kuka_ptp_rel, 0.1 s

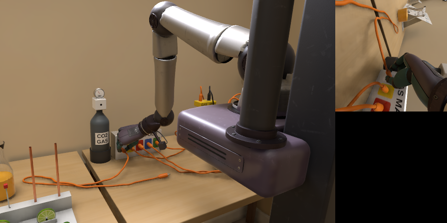R joints -10 73 -12 94 -53 -53 -33, 611 113 837, 67 -1 -74, 3 100 1, 3, tips 16 34 124, 17 60 126, 7 45 63, -10 43 56, -22 42 51. Torso joints 813. Base. Camera -303 462 1253, 83 -50 -25, -51 -86 4

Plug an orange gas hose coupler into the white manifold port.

PTP_REL {A1 0.07, A2 0.02, A3 -0.04, A4 -0.45, A5 -0.34, A6 0.20, A7 0.47}
GRIP(0.0)
SET_thumb({thumb_x 0.3, thumb_y 3.5, thumb_z -1.5})
SET_index({index_x 0.5, index_y -3.1, index_z -1.5})
